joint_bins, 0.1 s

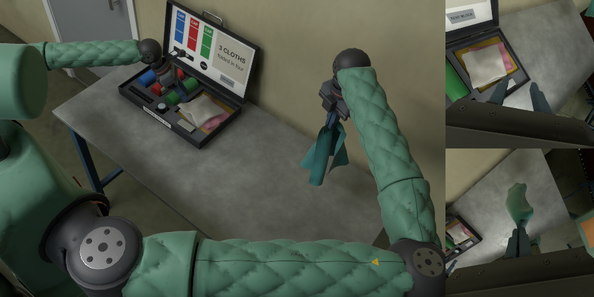R joints 94 56 -88 104 93 -94 68, 778 -329 438, 0 0 -100, -35 -94 0, 2. L joints 45 55 -57 111 77 -60 3, 748 219 210, 25 -52 -82, -69 -69 22, 44. Torso joints 882. Base. Camera -34 -569 1317, 49 37 -79, 64 -77 3

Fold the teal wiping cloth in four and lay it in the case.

128 127 129 130 129 127 118 11 127 129 128 131 127 131 124 103 128 128 128 128
